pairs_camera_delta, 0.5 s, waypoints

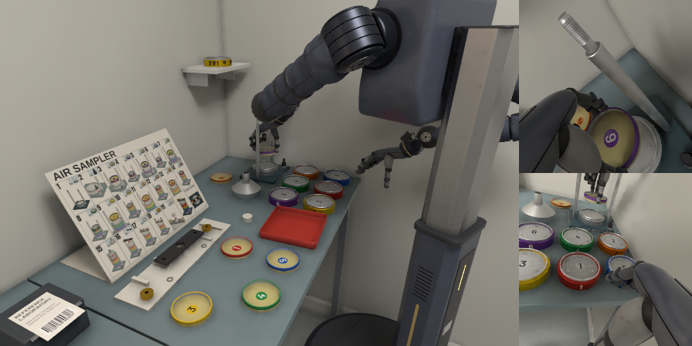R 395 15 1183, -36 90 24, -59 -42 69, 96, tips 15 -12 123, 21 106 124, 4 106 125, -13 107 122, -28 104 102. L 26 -102 1387, 1 92 39, 90 16 -40, 82, tips 15 0 124, 24 -97 126, 6 -97 125, -10 -42 56, -22 -42 51. Camera 572, -1 -92 -40

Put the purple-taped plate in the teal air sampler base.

R: position x=+0 y=+0 z=+0 rotation rx=+0.0 ry=+0.1 rz=+0.0 thumb thumb_x=+0 thumb_y=+0 thumb_z=+0 index index_x=+0 index_y=+0 index_z=+0 middle middle_x=+0 middle_y=+0 middle_z=+0 ring ring_x=+0 ring_y=+0 ring_z=+0 | L: position x=-1 y=+36 z=+15 rotation rx=+0.2 ry=+0.0 rz=+0.0 grip=-15 thumb thumb_x=+0 thumb_y=-14 thumb_z=+1 index index_x=-1 index_y=+7 index_z=+1 middle middle_x=+0 middle_y=+7 middle_z=+0 ring ring_x=+0 ring_y=+1 ring_z=+1 little little_x=+1 little_y=+0 little_z=+0
